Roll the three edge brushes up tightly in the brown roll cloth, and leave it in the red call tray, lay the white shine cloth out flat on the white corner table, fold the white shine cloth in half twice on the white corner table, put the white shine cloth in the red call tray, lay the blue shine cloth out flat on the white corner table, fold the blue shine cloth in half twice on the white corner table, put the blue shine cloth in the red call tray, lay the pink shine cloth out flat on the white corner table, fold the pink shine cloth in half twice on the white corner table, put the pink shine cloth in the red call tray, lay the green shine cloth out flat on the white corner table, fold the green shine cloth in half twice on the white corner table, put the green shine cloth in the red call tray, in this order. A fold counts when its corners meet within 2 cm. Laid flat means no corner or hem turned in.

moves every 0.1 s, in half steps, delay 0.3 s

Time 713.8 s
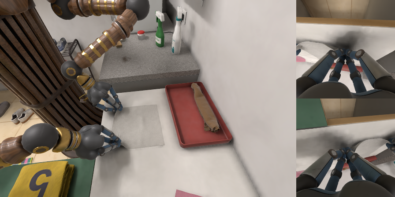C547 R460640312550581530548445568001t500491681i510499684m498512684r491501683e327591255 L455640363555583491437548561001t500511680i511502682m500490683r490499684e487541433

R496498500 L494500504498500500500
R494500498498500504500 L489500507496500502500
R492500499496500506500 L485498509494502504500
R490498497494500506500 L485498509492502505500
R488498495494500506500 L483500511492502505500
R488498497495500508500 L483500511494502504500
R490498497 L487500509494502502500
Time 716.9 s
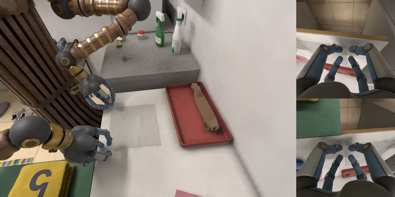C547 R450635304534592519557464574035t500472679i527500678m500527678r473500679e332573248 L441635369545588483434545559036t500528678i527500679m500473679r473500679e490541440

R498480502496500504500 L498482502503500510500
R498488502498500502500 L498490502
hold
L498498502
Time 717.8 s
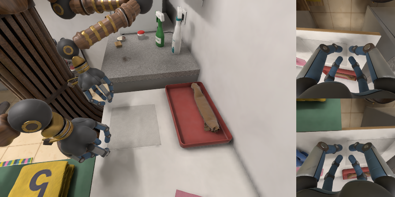C547 R450629304528595514559471576036t500472679i527500678m500528679r472500679e338566246 L441629369534593485429536560036t500528678i528500679m500473679r472500679e491539447

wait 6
R502502504498500504500t500502500i498500500m500498500r502500500 L504502502500500504500t500498500i498500500m500502500r502500500
R504506506497500508500t500503499i496500499m500496499r505500498 L508506501503500510500t500498499i496500498m500504498r504500498
R509508509493500511500t500502500i499500500m500499500r502500500 L512508501505500514500t500494498i490500496m500510496r510500496e506502528
R509510511491500513500t500503499i496500498m500496498r505500498 L514510499507500517500t500499500i498500499m500501499r501500499
R511510511491500517500t500506497i491500496m500491496r509500496 L516512499508502519500t500497499i495500498m500505498r505500498
R511512511491500517500t500499501i501500501m500500501r499500501 L518514499508502521500t500502502i505500503m500495503r496500503
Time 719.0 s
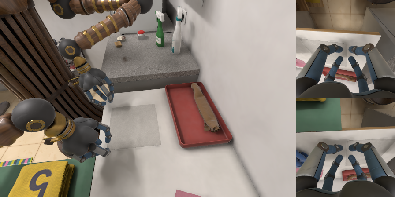C547 R451630305524596512560475576032t500474678i525500678m500526678r475500678e344564246 L442630369530595487427531561032t500526678i525500678m500475678r475500678e492539451

R511514511491500517500m500503502r496500502 L520514500510500521500i504500502m500496502
R511516511491500517500t500496502 L518516499510500519500r496500502
R509514511493500515500 L516516499507500517500
R509512509493500513500 L512516501505500516500
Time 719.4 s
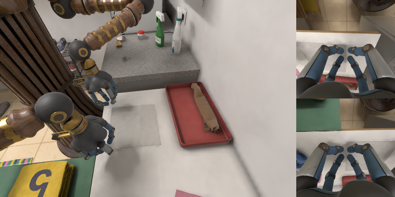C547 R453633306513599506562487577026t500477678i522500677m500522677r479500677e358561246 L446633369515599493424516563028t500525678i523500678m500477678r477500678e493543457

R507512507495500508500 L508514501503500512500
R502514506496500506500 L506512502502500506500
R498512504 L502512502502500502500e500504496
R498512502e510502503 L500512500
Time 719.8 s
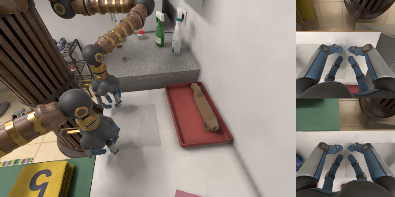C547 R455637308502600501563498578031t500474679i525500679m500525678r475500679e369559248 L448637368502600499423503563032t500526679i525500679m500474679r475500679e493548461

R498512502 L498512502
R500510502 L498512504
R500510502 L500510502
R498510502 L500508502
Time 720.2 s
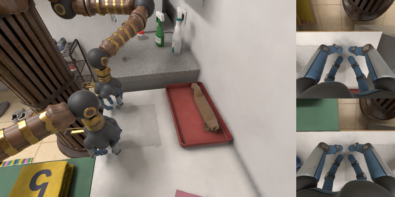C547 R455640308500600500563500578032t500474679i526500679m500525678r475500679e370560249 L449640368500600500423500564032t500526679i525500679m500474679r475500679e493549460

R498506502 L498508502
R498502502
Ri500499500
Rt500503500i498499500m500498500r502500500 L498502502t500496499i498500500m500502500r503500500
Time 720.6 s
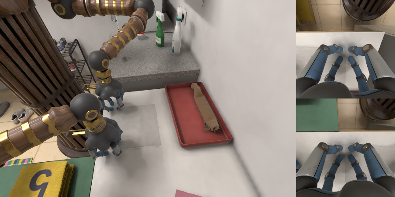C547 R455643308500600500563500578032t500474679i525501679m500525678r475500679e370561249 L449643368500600500423500563032t500526679i525500679m500474679r475500679e493550460

R500500504t500505500i496499500m500496500r505500500 Lt500494499i496500500m500504500r505500500
Rt500505500 L500500500t500495500
R502500506t500505500i496500500m500495500r505500500 L502500500t500496501i496500501m500504501r505500500
R505500508t500505500i496500500m500495500r505500500 L504500498t500496501i496500501m500504501r505500500
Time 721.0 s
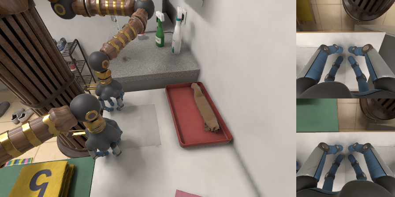C547 R455643308500600500563500578028t500477679i523500678m500524679r476500679e370561249 L449643368500600500423500563027t500522678i523500678m500476678r476500679e493551460

R505500508t500505500i496500500m500495500r505500500 L506500498t500495500i496500500m500504500r505500500
R505500508t500505500i496501501m500495500r505500500 L506502498t500494500i495500500m500505500r506500500
R505500510t500505500i496501501m500495500r505500500 L506502498t500494500i495499500m500506500r506500500
R505500510t500505500i496501500m500495500r505500500 L506500496t500494500i495499500m500505500r506500500
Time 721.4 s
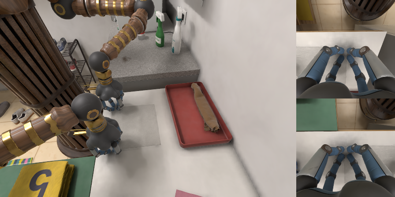C547 R456643309500600500563500578016t500483679i519499678m500519679r482500679e371562249 L450643367500600500423500564017t500517679i519501679m500481679r482500679e493551460

R505502508t500505500i495501500m500494500r506500500 L506502496t500494499i494499499m500506499r506499499
R504502506t500505500i495501500m500494500r506500500 L506502498t500493499i493499499m500507499r507499499
R502502506t500506499i495501500m500494499r506500499 Lt500493499i493499499r508499499
Rt500507499i494501500m500492500r508500501 L502502500t500492500i493500499m499507499r509500500
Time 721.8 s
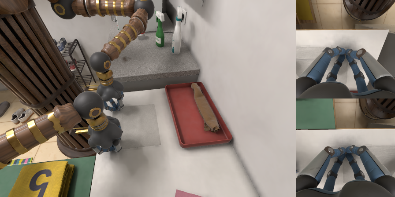C547 R457643311500600500563500578006t500488679i514499679m500514679r487500680e373562250 L451643366500600500423500563006t500511680i515501680m501485680r487501680e493551459

R500502504t500509500i493501500m500491501r509500500 Lt500492499i491500500m499508500r510500499
Ri491500500m500490499r509500498 Li490500500m499509501r510500498
Rt500510496i489500498 Li489500498m499510499
Rt500517492i482500490m499481491r520500491 Lt500483492i481500490m500517489r519500490
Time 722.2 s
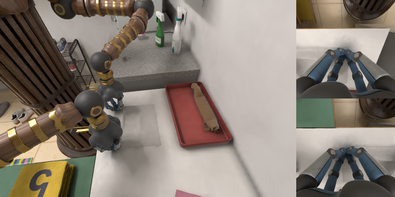C547 R457642311500600500563500578003t500489683i512500682m501511683r491500683e374562250 L452642366500600500423500564002t500510683i513500682m501488682r489500683e493550459

Rt500525487i472500481m500469482r532500482 Lt500474486i470500481m500528480r532500481
Rt500531482i464500473m500460474r541500474 Lt500467481i461499473m500535472r541499473
Rt500531482 Lm500534475
Ri463501475 Lt500469482
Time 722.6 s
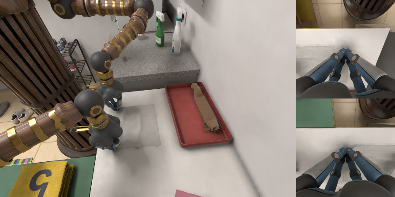C547 R457642311500600500563500578000t500490684i510500683m500510684r490500683e374562250 L452642366500600500423500564000t500509683i510500683m500491682r490501684e493550459

R498504502 L500506500r540500474
R498500502 L500502500
R500494502 L502494500
R502486504 L502486502e500492504
R502478504 L502480504498498502500e500488506
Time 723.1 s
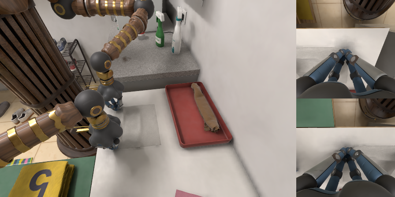C547 R458642311500600500563500578000t500491683i510500683m501510684r492501683e374562250 L452642366500600500423500563000t500508683i510500683m500491681r490500684e493550459

R502474504 L502476504e500488506
R504474504 L504474504e500488504
R510472503 L510472501
R514472505 L514474503
